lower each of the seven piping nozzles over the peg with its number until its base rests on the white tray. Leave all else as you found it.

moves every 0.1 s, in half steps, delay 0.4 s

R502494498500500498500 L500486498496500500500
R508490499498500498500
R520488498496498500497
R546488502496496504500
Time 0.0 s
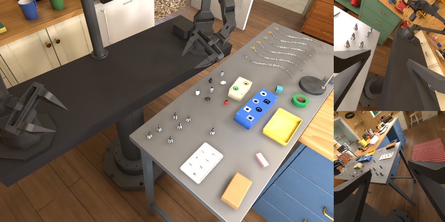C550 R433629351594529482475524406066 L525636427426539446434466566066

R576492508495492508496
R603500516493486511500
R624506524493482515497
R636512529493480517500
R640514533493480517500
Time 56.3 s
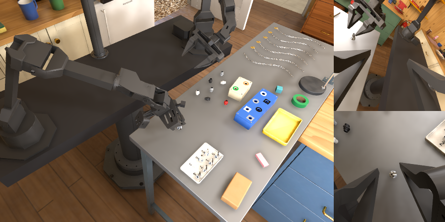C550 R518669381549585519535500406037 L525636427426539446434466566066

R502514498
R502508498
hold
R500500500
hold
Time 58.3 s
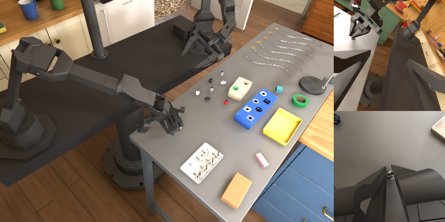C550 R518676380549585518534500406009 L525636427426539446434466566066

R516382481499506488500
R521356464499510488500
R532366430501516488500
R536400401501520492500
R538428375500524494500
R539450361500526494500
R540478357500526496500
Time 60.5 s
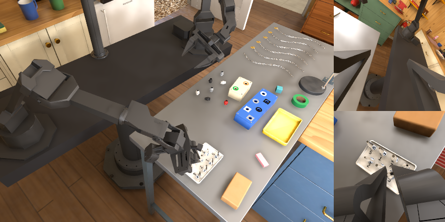C550 R529668339553585507509502400009 L525636427426539446434466566066

R504518502
R504510502
hold
hold
R502498504498500498512
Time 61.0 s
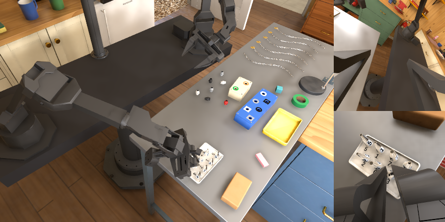C550 R529674339553585507509502400009 L525636427426539446434466566066

hold
hold
hold
R504490500500500498500
hold
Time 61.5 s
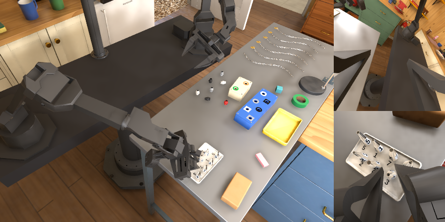C550 R529676339553584507509502400021 L525636427426539446434466566066

hold
R508452499498500494500
R514418497497500490500
R514392497495500488500
R510372497495500486508
R498350500
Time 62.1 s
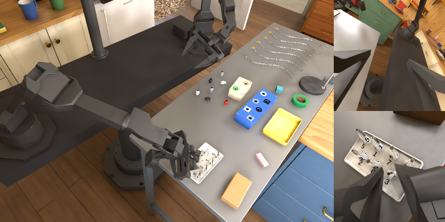C550 R529677340553585507509502400021 L525636427426539446434466566066

R484332503495498488529
R463328507495498490500
R445334512493496489514
R437354513
R437378513493498489500
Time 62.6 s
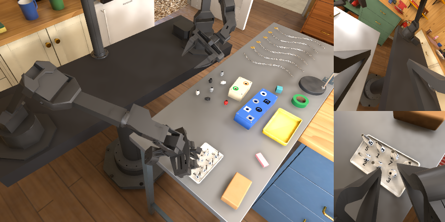C550 R529671340552585507509502400029 L525636427426539446434466566066

R447404510
R459422507
R474436502
hold
R492446497
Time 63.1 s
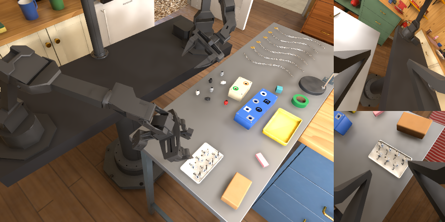C550 R520652342552585506511501401066 L525636427426539446434466566066

hold
hold
hold
hold
hold
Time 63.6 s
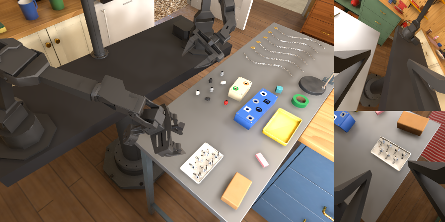C550 R515649343552585506512500401066 L525636427426539446434466566066

hold
hold
hold
hold
hold
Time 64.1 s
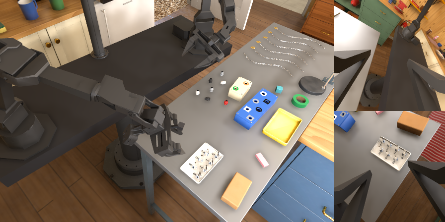C550 R515649343552585506512500401066 L525636427426539446434466566066

hold
hold
hold
hold
hold
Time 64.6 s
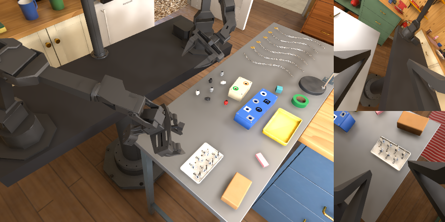C550 R515649343552585506512500401066 L525636427426539446434466566066

done
